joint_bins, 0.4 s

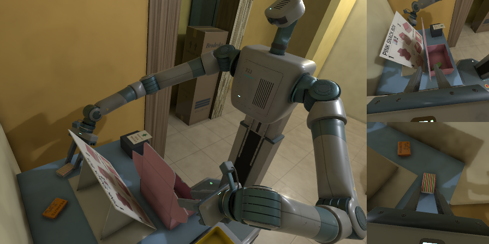R joints 54 38 -58 53 -106 45 -18, 841 -394 822, 54 23 -81, 39 -92 0, 44. L joints 53 38 -35 89 -84 90 -51, 653 176 1062, 0 -71 -70, -100 0 0, 40. Torso joints 788. Base. Camera 973 424 1595, -59 -59 -55, -76 64 13

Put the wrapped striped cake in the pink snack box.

128 128 128 128 128 129 128 123 128 128 128 128 128 128 128 79 128 128 128 128
